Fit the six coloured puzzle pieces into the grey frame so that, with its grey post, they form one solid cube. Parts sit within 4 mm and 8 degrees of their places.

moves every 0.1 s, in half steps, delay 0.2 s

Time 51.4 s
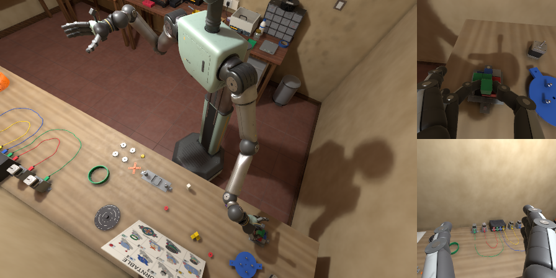C559 R368644460437508422422486561126t500425645i523574647m500574647r477574647e444698546 L603770273569565469456503410014t500517644i523422645m500485646r477422645e580704369

L500510500
L500510500
L502510502
hold
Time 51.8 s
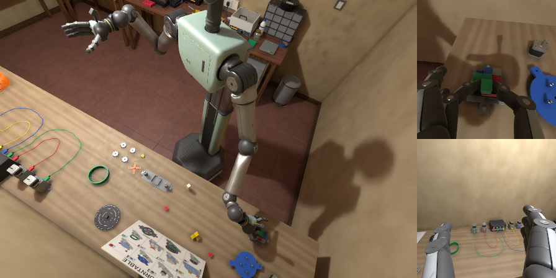C559 R368644460437508422422486561126t500425645i523574647m500574647r477574647e444698546 L603773273569565469456503410014t500517644i523422645m500485646r477422645e579705369

hold
hold
hold
L500496502
L500490502502500500500
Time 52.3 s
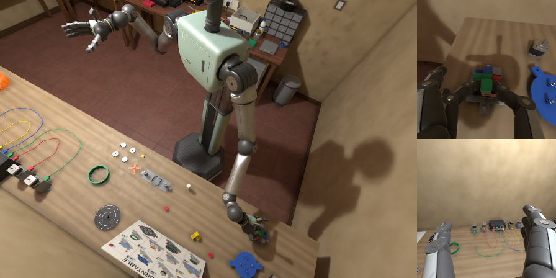C559 R368644460437508422422486561126t500425645i523574647m500574647r477574647e444698546 L603773273569565468456503410014t500517644i523422645m500485646r477422645e578705369

L502484502
L502484502
L500490502
hold
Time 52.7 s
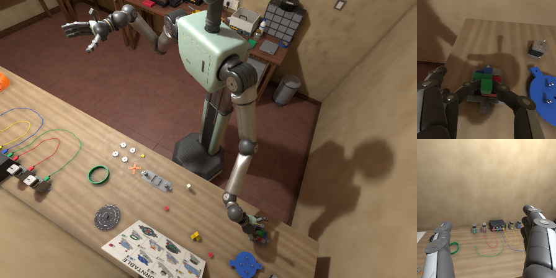C559 R368644460437508422422486561126t500425645i523574647m500574647r477574647e444698546 L603771273569565469456504410014t500517644i523422645m500485646r477422645e580705369

L500498502
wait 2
L502504502
L502508502
L502510502
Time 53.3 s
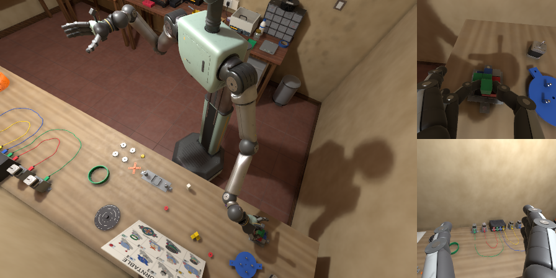C559 R368644460437508422422486561126t500425645i523574647m500574647r477574647e444698546 L603770273569565469456504410014t500517644i523422645m500485646r477422645e580704369

L502508500
L502506502
hold
hold
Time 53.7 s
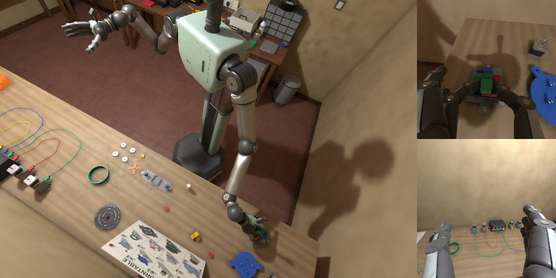C559 R368644460437508422422486561126t500425645i523574647m500574647r477574647e444698546 L603773273569565469456504410014t500517644i523422645m500485646r477422645e578705369

Lt500489496m500517493
Lt500496499m500506498
Lt500501500m500499500
hold
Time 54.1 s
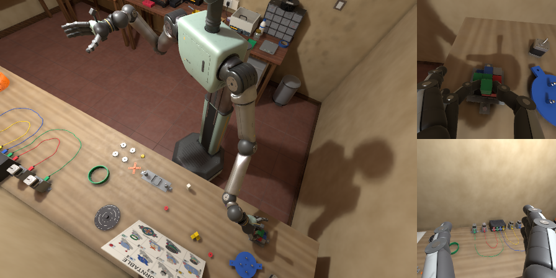C559 R368644460437508422422486561126t500425645i523574647m500574647r477574647e444698546 L603773273569565469456503410014t500517644i523422645m500485646r477422645e578705369

Lt500501500
Lt500501500m500500499
Lt500504500m500498500
hold
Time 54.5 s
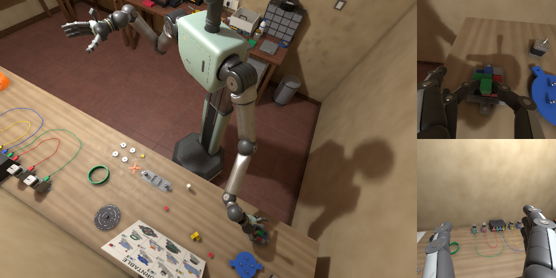C559 R368644460437508422422486561126t500425645i523574647m500574647r477574647e444698546 L603773273569565469456504410018t500518644i523422645m500483646r477422645e579705369

Lt500505500m500498500
hold
Lt500503500
hold
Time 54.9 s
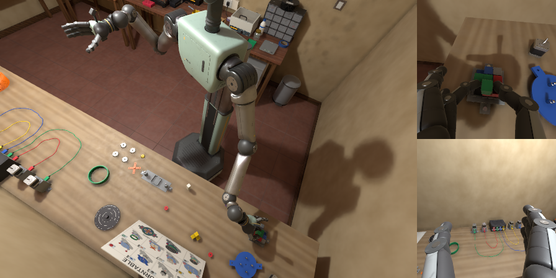C559 R368644460437508422422486561126t500425645i523574647m500574647r477574647e444698546 L603773273569565469456504410024t500522644i523422645m500480646r477422645e578705369

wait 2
L500480502t500504500i500490495m500497500r500490495
L498460504500502500500t500505501i500484491r500484491
L483450515498514500500t500502501i500483490m500497500r500483490
L462448532496528498500i500485490r500485490e575490544
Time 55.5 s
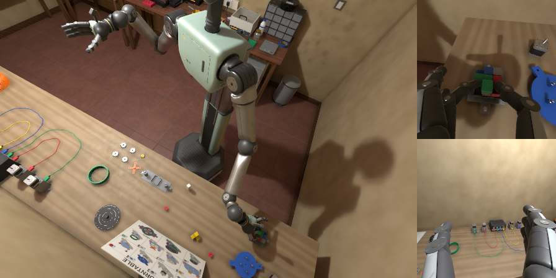C559 R368644460437508422422486561126t500425645i523574647m500574647r477574647e444698546 L603770273569565469456503410028t500524644i523418643m500479646r477418643e581704369

L439454554496542498500i500489492r500489492e588486561
L420466571494552498500t500499500i500493494m500499500r500493494e584482571
L409482580494556498500e572480570
L405490580494558498500e564476560
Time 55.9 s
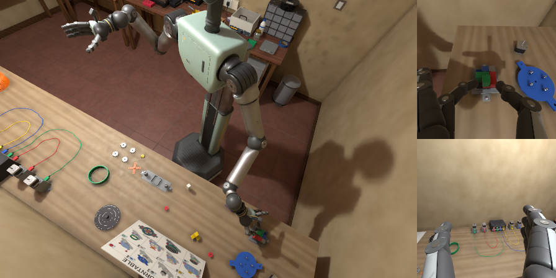C559 R368644460437508422422486561126t500425645i523574647m500574647r477574647e444698546 L592760281559564451435502424031t500526645i523400632m500477646r477400632e598701382

L405498580494558498500e555476553
L405504578494556498500i500498498r500498498e547474541
L407508578494556500500e538474532
L407510578494556500500i500498498r500495496e534474524
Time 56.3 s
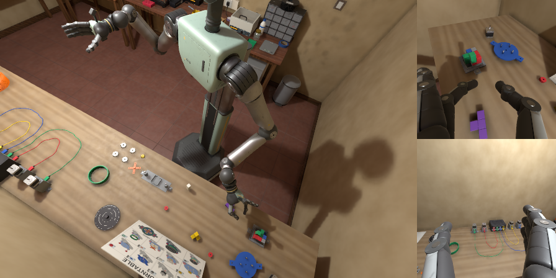C559 R368644460437508422422486561126t500425645i523574647m500574647r477574647e444698546 L571758298533560428409500458032t500526645i523402633m500476646r477402633e610696393

L408512576494554500500e525478513
L406516576494556500500e520480505
L408518574494556500500e516482497
L410520574494556500500r500498498e511486489
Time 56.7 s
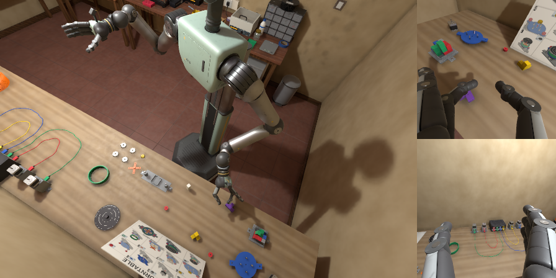C559 R368644461437508422422486561126t500425645i523574647m500574647r477574647e444698546 L549760314501557418400499498032t500526645i523404635m500476646r477400631e616692396

L408522574492556500500e505490482
L412524569494556500500
L423524559494552498500r500498498
L437522548494546498500r500497497
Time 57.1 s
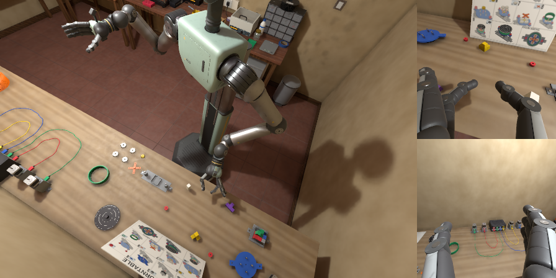C559 R368644461437508422422486561126t500425645i523574647m500574647r477574647e444698546 L527764331466553422408500539032t500526645i523404635m500476646r477399631e617690393

L454518535498536500500
L469512522498526500500
L487508511
L498502504500504500500
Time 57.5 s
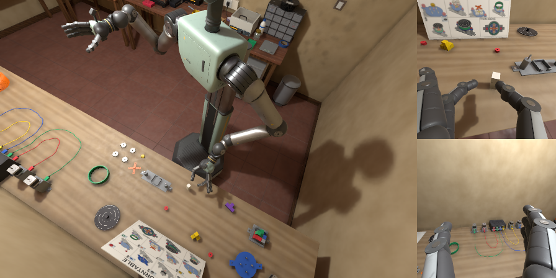C559 R368644460437508422422486561126t500425645i523574647m500574647r477574647e444698546 L515768340446551433423502564032t500526645i523404635m500476646r477399631e616689390

hold
hold
hold
hold
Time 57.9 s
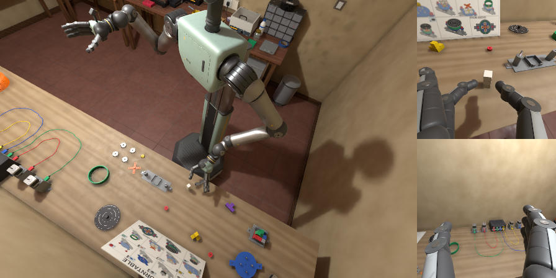C559 R368644460437508422422486561126t500425645i523574647m500574647r477574647e444698546 L513769342442550436427502568032t500526645i523404635m500476646r477399631e616689388

L502500498
hold
L500498498
hold
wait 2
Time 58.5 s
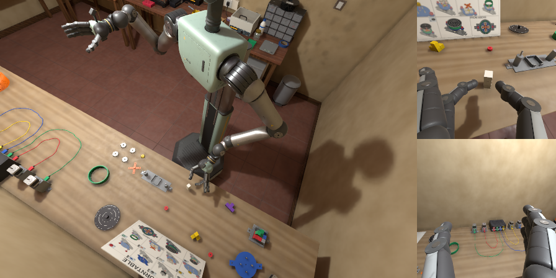C559 R368644460437508422422486561126t500425645i523574647m500574647r477574647e444698546 L513769342442550436427502568032t500526645i523404635m500476646r477399631e616689388

L492508492500504502500
L481518483500506502500
L477520479
L479516483500502500500
L485512487
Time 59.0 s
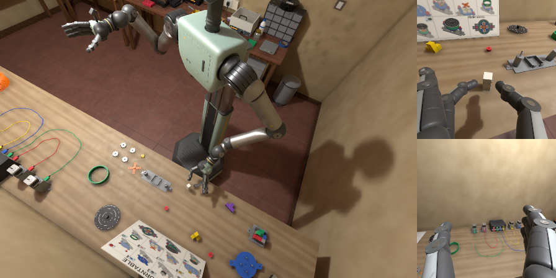C559 R368644461437508422422486561126t500425645i523574647m500574647r477574647e444698546 L510771340440550437429502570032t500526645i523404635m500476646r477399631e614690387

L489508489e489506489
L496504494
hold
hold
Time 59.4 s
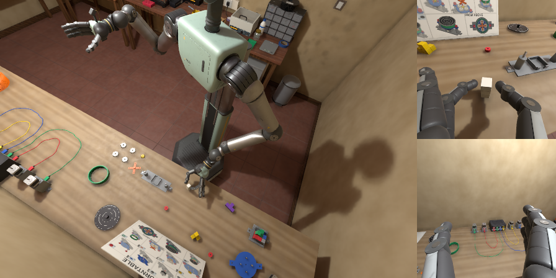C559 R368644460437508422422486561126t500425645i523574647m500574647r477574647e444698546 L506774336439550438429502571032t500526645i523404635m500476646r477399631e611693385

hold
hold
hold
L502500504
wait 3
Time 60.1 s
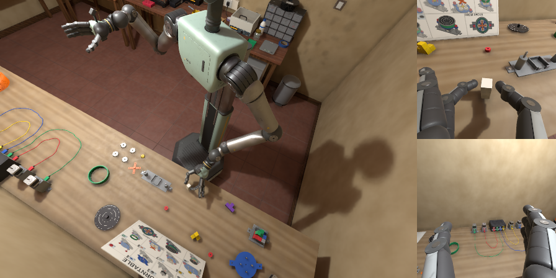C559 R368644460437508422422486561126t500425645i523574647m500574647r477574647e444698546 L506774337439550438429502571032t500526645i523404635m500476646r477399631e611693385

Lt500497500i500493494m500503500r500498498
Lt500495500m500505500
hold
Lt500495500m500505500
Lt500495500m500505500
